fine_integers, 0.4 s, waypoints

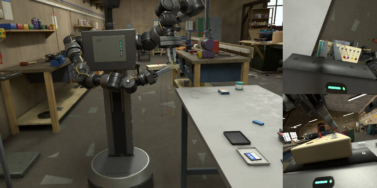R 497 338 232, -16 92 36, 98 17 -1, 60. L 511 367 269, 38 7 -92, 18 -98 0, 14. Camera 1648 224 420, -96 -2 -27, 0 100 -4
49749,33833,23169,-8327,-9849,-12107,5971,51121,36669,26916,-30350,-2760,-6157,1446

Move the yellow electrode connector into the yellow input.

49716,33803,23237,-8320,-9848,-12112,4470,51078,36624,26560,-30346,-2739,-6171,1446
